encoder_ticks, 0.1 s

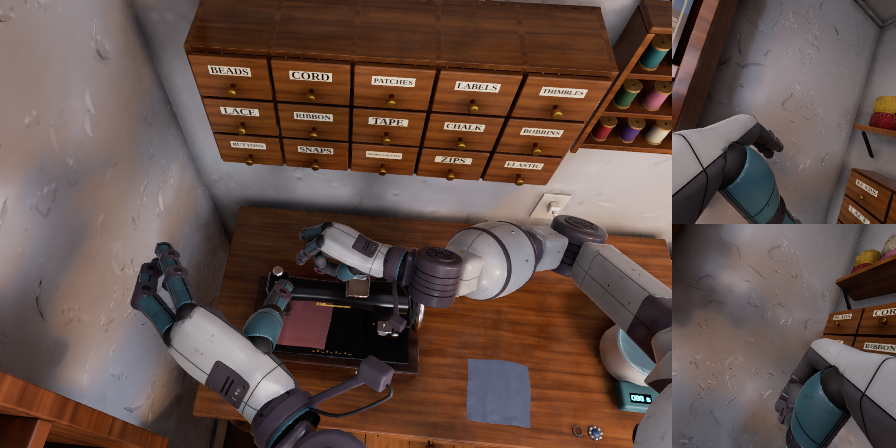R joints 68 31 -53 129 4 -65 62, 679 78 404, 57 41 -71, 71 18 68, 0, tips 30 55 100, 26 59 153, 9 54 93. L joints 13 109 40 143 45 -65 135, 582 244 721, 77 -44 -47, -63 -64 -43, 119, tips 21 13 152, 30 -130 154, 6 -130 154. Torso joints 498. Camera 321 289 1232, 39 -32 -86, -64 -77 -1
2821,2399,1442,3520,2096,1310,2757,0,30,55,100,26,59,153,9,54,93,2191,3291,2508,3675,2558,1312,3586,119,21,13,152,30,-130,154,6,-130,154,498

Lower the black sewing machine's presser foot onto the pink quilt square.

2811,2399,1447,3534,2077,1303,2765,0,30,55,99,26,59,153,9,54,93,2190,3292,2508,3675,2557,1311,3587,119,21,13,152,30,-130,154,6,-130,154,498
